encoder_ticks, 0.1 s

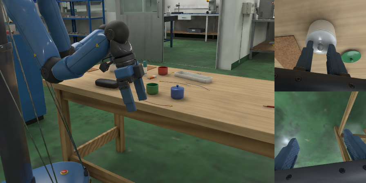R joints 32 23 100 3 -109 -9, 525 -486 151, 24 -10 -97, 37 93 0, 94. L joints 47 10 105 4 -100 -14, 405 539 70, 22 14 -97, -53 85 0, 30. Torso joints 676. Base. Camera 500 -1290 451, 3 95 -31, 100 -4 -3
2417,2314,3187,2080,813,1943,94,2580,2158,3240,2092,913,1894,30,676,0,0,2048

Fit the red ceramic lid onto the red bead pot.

2416,2314,3187,2079,813,1943,94,2582,2166,3240,2092,904,1893,30,676,0,0,2048
